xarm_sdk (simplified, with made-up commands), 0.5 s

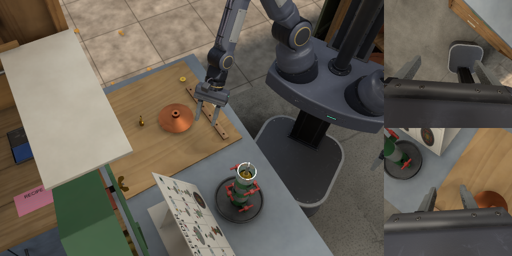R 468 -312 174, 56 10 -82, 17 -98 0, 48. L 424 281 301, 0 0 -100, 0 -100 0, 110. Base. Camera 1114 30 1306, -45 -27 -85, -53 85 0
right.set_servo_cartesian([467.6, -312.4, 173.6, -179.8, -34.6, 9.9])
right.set_gripper_position(372)
left.set_servo_cartesian([423.5, 281.5, 301.4, -180.0, 0.1, 0.0])
left.set_gripper_position(850)
base.move(0.0, 0.0, 0.0)

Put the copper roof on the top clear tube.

right.set_servo_cartesian([418.2, -418.4, 124.2, -179.7, -31.2, -10.4])
left.set_servo_cartesian([423.5, 281.4, 301.3, -180.0, 0.1, 0.0])
